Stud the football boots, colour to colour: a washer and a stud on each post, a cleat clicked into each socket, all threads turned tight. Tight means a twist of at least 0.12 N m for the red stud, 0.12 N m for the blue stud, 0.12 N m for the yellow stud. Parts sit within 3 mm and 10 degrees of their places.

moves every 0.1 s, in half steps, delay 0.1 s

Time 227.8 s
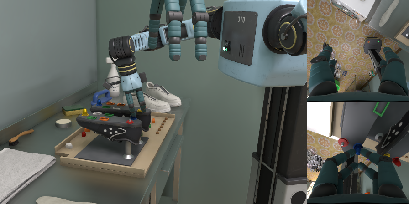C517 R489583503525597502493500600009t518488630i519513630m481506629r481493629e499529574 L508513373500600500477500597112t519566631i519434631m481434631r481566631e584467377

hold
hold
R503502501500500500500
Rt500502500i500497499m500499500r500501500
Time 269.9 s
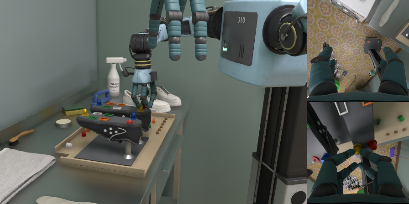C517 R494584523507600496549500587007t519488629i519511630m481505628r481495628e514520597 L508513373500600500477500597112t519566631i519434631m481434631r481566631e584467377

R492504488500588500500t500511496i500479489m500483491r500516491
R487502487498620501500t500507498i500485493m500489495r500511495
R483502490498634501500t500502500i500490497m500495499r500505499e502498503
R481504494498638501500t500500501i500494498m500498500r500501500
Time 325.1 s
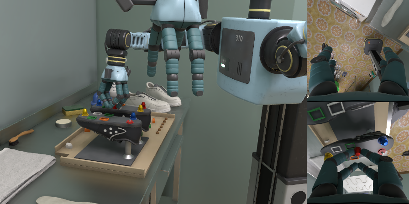C517 R469579501495599484596500472012t519486631i519514631m481506628r481494628e500532581 L508526372500600500477500597112t519566631i519434631m481434631r481566631e584480377

R558504465500382500500m500497498e484502470
R556504469500384500500i501488495r500503499e484500470
R553504471499386498500m500497499e484504465
R546504476499396498500e485504467
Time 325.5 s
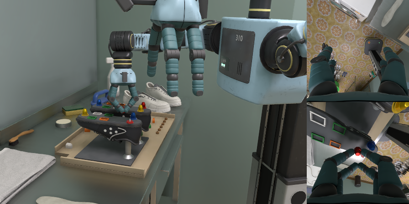C517 R479580495506599484592500538012t519486631i519514631m481507628r481494628e498533576 L508526372500600500477500597112t519566631i519434631m481434631r481566631e584479377

R541504482499410498500i501487494m500496498r500504498e487504470
R533504488500428500500e489504473
R525502490500446500500e492502481
R514500495498466501500
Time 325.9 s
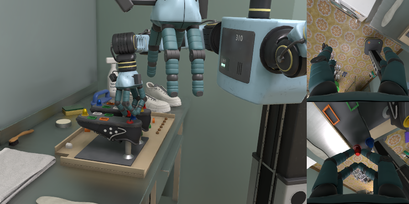C517 R485581492514599490562500578012t519486631i519514630m481507628r481494628e496533571 L508526372500600500477500597112t519566631i519434631m481434631r481566631e584479377

Rt500506498i501491497m500499500r500501500
R504500502t500503499i501494498m500503501r500497501
Ri501494498
Ri501494498
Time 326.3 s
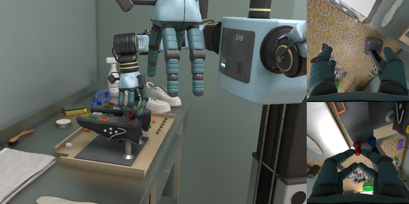C517 R487581491514598491553500585013t519485631i519514631m481508628r481492628e496533571 L508526372500600500477500597112t519566631i519434631m481434631r481566631e584479377

Rt500504499i501493498m500500501
R501502502t500505498i501492497m500498499r500502499
R499506503t500506498i501491497m500497499
R498510501i501491497
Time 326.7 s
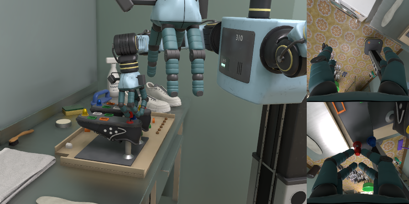C517 R487581491514598491553500585013t519485631i519514631m481508628r481492628e496533571 L508526372500600500477500597112t519566631i519434631m481434631r481566631e584479377

R499510503i501491497m500499500
R501510502i501491497r500501500
R501510502
R501510502
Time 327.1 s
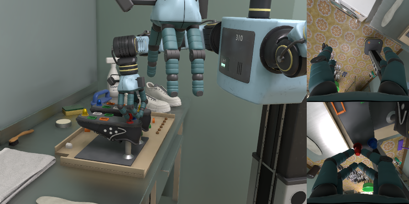C517 R486583491515598491553500585013t519485631i519514631m481507628r481493628e496534571 L508526372500600500477500597112t519566631i519434631m481434631r481566631e584479377

R501510502t500505499i501492497
Ri501492497
R502504503i501492497m500501500r500500501
Ri501492497
Ri501492497m500499500r500501500
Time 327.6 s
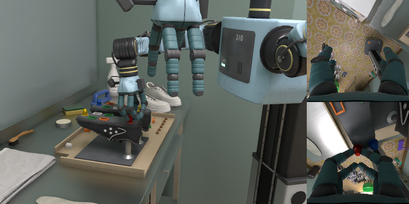C517 R486584491514599490553500585012t519485631i519514631m481508628r481492629e496535571 L508526372500600500477500597112t519566631i519434631m481434631r481566631e584479377

R501502502502500499500i501492497r500501499
Ri501491497
Ri501491497
Rt500507498i501489496m500497499r500503499
Rt500512495i501481492m500489495r500511495
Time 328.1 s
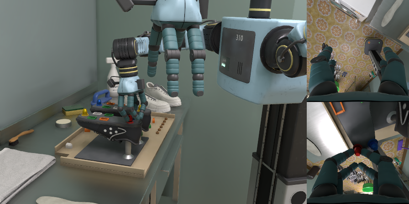C517 R486584491515599491553500585012t519486631i519514631m481507628r481493628e496535570 L508526372500600500477500597112t519566631i519434631m481434631r481566631e584479377

R501502502500506500500t500516493i501476488m500484491r500516491
R499502498500544500500i501476488
R494502495498588501500i501476488m500486492
R490502492498620501500i501476488r500514492
R486500493498634501500i501475488m500485492r500515492e506504513
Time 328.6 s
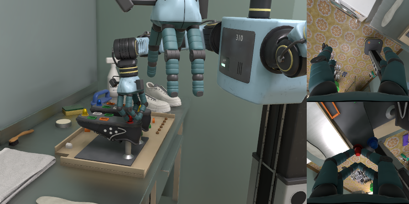C517 R485585490511599488576500566011t519487630i519514630m481505628r481495628e496535572 L508526372500600500477500597112t519566631i519434631m481434631r481566631e584479377

R485500496499638498500e504500509
R483500500499640498500
R483502504497640499500
R483502507498640501500
